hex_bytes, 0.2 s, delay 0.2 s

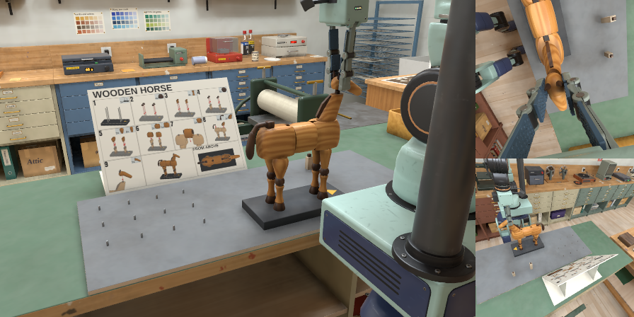R 229 162 896, 3 100 2, -41 -1 91, 26. Base. Camera 479, -1 37 93, 100 2 0

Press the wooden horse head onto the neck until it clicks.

7FC806805800800800E14800800800
